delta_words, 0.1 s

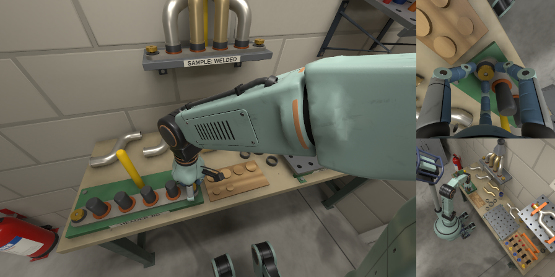R -55 453 239, 0 100 0, -81 0 -59, 39, tips 0 -28 147, 24 14 147, -24 13 146. Base. Head -14 45. Camera 1259, 0 70 71, 100 0 0

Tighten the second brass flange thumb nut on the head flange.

R right 0 ccw 8 open 1t500500500i501501500m500500500 B500500500
